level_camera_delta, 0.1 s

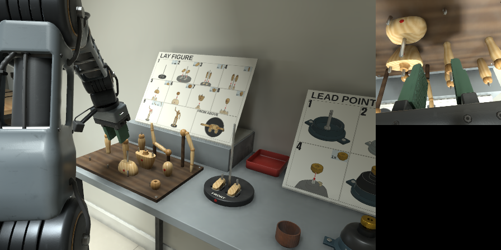R -203 283 757, 17 95 27, -86 1 51, 35. Base. Camera 387, 1 31 95, 100 -3 0

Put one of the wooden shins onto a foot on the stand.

R454506534502496500500
